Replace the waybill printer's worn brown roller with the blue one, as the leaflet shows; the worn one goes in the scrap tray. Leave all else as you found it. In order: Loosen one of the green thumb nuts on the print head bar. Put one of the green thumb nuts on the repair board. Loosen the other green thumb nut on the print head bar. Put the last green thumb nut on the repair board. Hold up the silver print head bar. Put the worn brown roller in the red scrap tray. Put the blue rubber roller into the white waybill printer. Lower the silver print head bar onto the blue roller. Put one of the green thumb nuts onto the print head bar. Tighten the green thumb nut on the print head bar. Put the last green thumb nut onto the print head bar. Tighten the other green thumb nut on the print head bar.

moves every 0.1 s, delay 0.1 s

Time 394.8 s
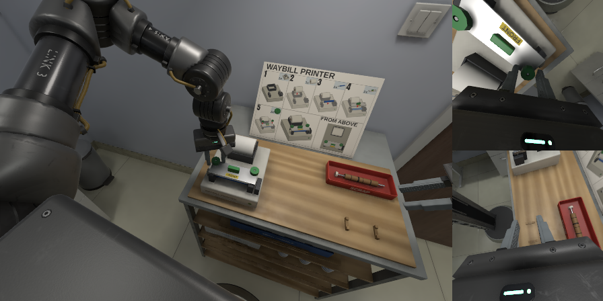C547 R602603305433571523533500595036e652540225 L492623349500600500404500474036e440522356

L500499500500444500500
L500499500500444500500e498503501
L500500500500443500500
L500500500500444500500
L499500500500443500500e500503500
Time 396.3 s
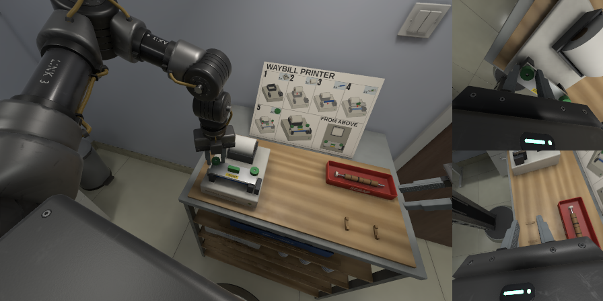C547 R602603305433571523533500595036e652540225 L493623349500600500593500536034e438528358

L500500500500444500500
L500500500500444500500e500502500
L499500500500443500500
L500499500500443500500
L500499500500443500500e499504501
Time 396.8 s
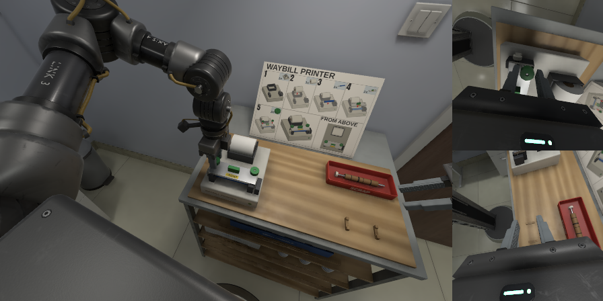C547 R602603305433571523533500595036e652540225 L493623349500600500526500596034e437530358

L500500500500457500500
L499501499499479500500
hold
L500500500500499500500
L501499500500500500480
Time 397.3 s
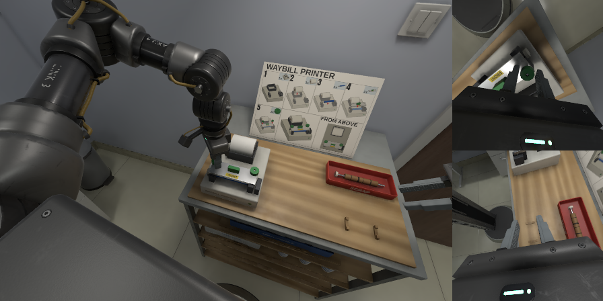C547 R602603305433571523533500595036e652540225 L492623349500600500466500594034e437532358

hold
L500500500
hold
L500500500501513500500
L500500500500535500500e502495499
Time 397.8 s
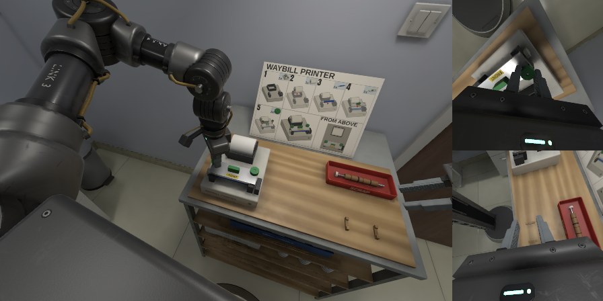C547 R602603305433571523533500595036e652540225 L493623349500600500466500594026e437531358

L500500500500550500500
L500500500500556500500
L500500500500557500500e501495499
L500500501500557500500
L500500501500557500500
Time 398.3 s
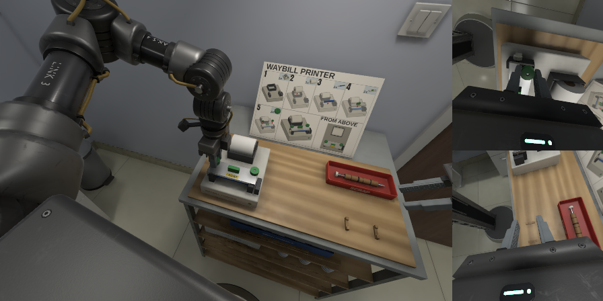C547 R602603305433571523533500595036e652540225 L493623349500600500548500588026e438529358

L500500501500556500500e502495499
L500500501500556500500
L500500501500557500500
L500500501500557500500
L500500501500557500500e501494499
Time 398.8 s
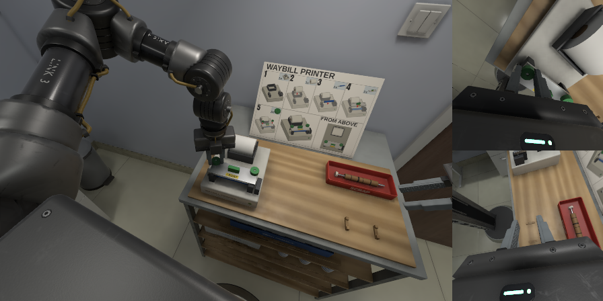C547 R602603306433571523533500595036e652540225 L493623349500600500600500492026e438527358

L500500501500557500500
L500500501500556500500
L500500501500557500500e501496499
L500500501500557500500
L500500501500556500500
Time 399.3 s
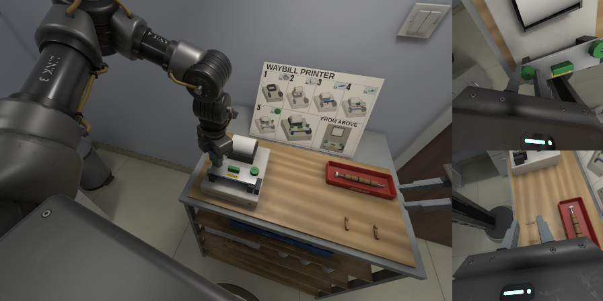C547 R602603305433571523533500595036e652540225 L492623349500600500551500414026e439526357

L500500501500556500500e502494498
L500500500500557500500
L500500500500557500500
L500500500500557500500e502496499
L500500500500557500500
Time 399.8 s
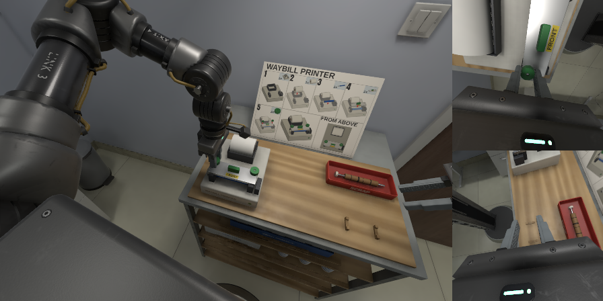C547 R602603305433571523533500595036e652540225 L492623349500600500452500412026e440523356

L500500500500557500500
L500500500500557500500e503494498
L500500500500546500500
L500500500500523500500
L500500500500507500500
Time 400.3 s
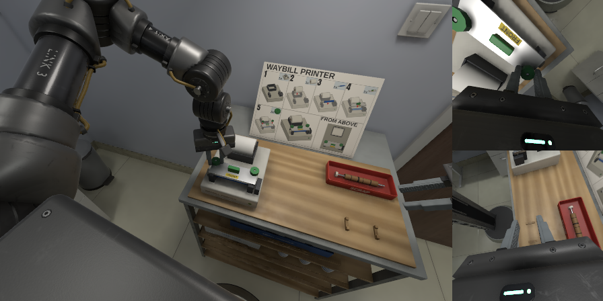C547 R602603305433571523533500595036e652540225 L492623349500600500400500494027e441521356

hold
hold
L500500500500501500512
hold
hold
hold
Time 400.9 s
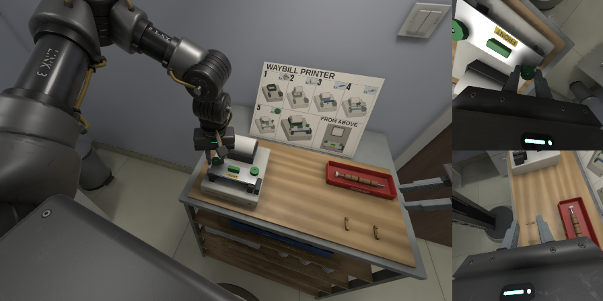C547 R602603305433571523533500595036e652540225 L493623349500600500400500496036e441521356

L500494500
L500483500
L495471499
L487462498
L476463498
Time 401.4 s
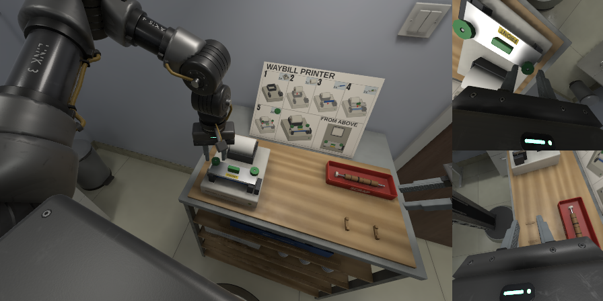C547 R602603305433571523533500595036e652540225 L492617349500600500400500497038e438516354

L463472497e459482485
L461481497e459487485
L467487497e466494488
L480493498
L492497499
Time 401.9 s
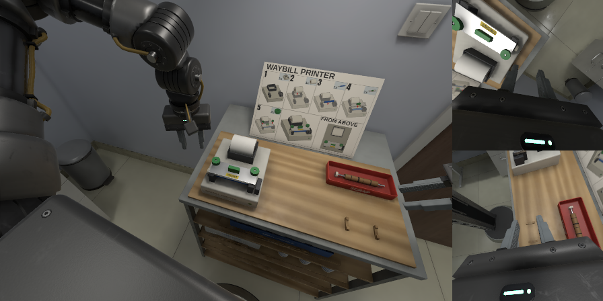C547 R602603305433571523533500595036e653540225 L475603348501600500400501497038e418508346

hold
hold
hold
hold
hold
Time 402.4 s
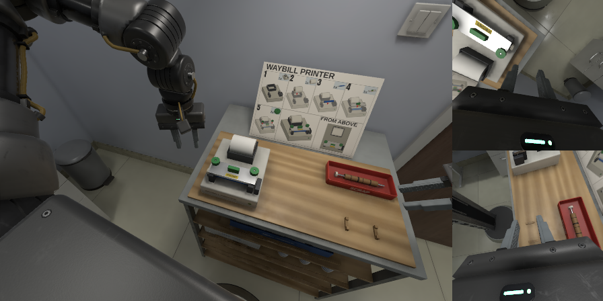C547 R602603305433571523533500595036e652540225 L473602348500600500400500497038e417508346

hold
hold
hold
hold
hold
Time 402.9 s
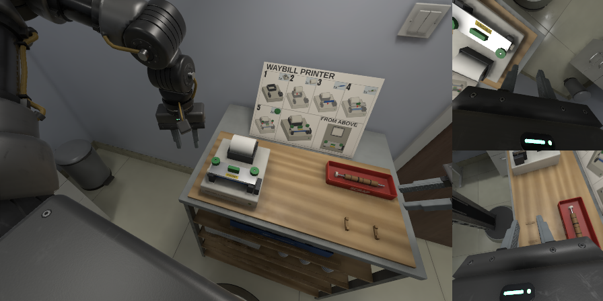C547 R602603305433571523533500595036e652540225 L473602348500600500400500497038e417508346

hold
hold
hold
hold
hold
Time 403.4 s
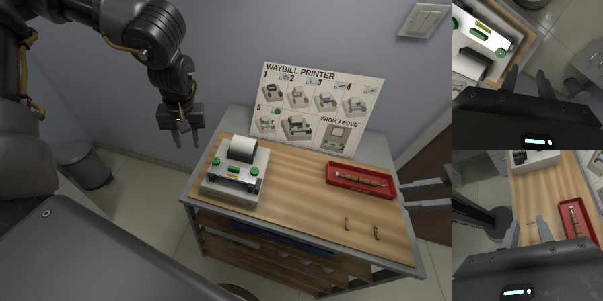C547 R602603305433571523533500595036e652540225 L474602348500600500400500497038e417508346

done
